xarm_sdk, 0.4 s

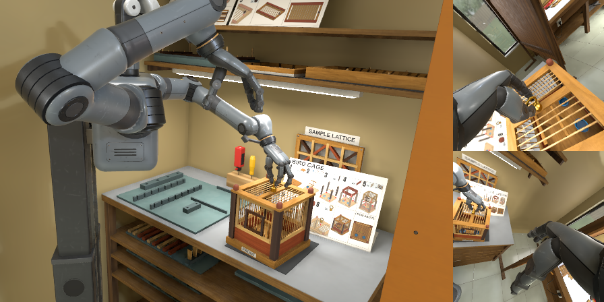R 301 -241 1441, 0 0 -100, 100 0 0, 96, tips 17 -13 122, 29 106 123, 6 107 125, -18 107 121. L 568 108 1099, 0 1 -100, -56 83 0, 24, tips 17 -35 123, 25 -61 125, 6 -91 125, -14 -43 56. Camera 94 -1092 1588, 22 93 -29, 98 -21 6
right.set_servo_cartesian([300.8, -241.1, 1440.9, 180.0, 0.0, 90.0])
right.set_gripper_position(850)
right.move_thumb(16.9, -12.7, 121.9)
right.move_index(29.1, 106.0, 123.5)
right.move_middle(5.6, 107.0, 124.6)
right.move_ring(-18.0, 106.8, 121.1)
left.set_servo_cartesian([568.1, 107.5, 1098.7, 179.8, 0.3, -146.0])
left.set_gripper_position(216)
left.move_thumb(16.8, -34.9, 122.6)
left.move_index(24.7, -60.5, 125.1)
left.move_middle(5.6, -91.0, 124.8)
left.move_ring(-13.6, -43.3, 56.2)

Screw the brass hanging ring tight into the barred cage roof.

right.set_servo_cartesian([300.9, -241.2, 1440.8, 180.0, 0.0, 90.1])
right.move_thumb(16.8, -12.7, 121.9)
right.move_index(29.1, 105.9, 123.5)
left.set_servo_cartesian([569.3, 104.5, 1100.3, 179.7, 0.2, -184.4])
left.set_gripper_position(193)
left.move_thumb(16.3, -36.5, 122.2)
left.move_index(24.9, -59.9, 124.5)
left.move_middle(5.6, -90.8, 124.8)
left.move_ring(-13.4, -43.4, 56.1)
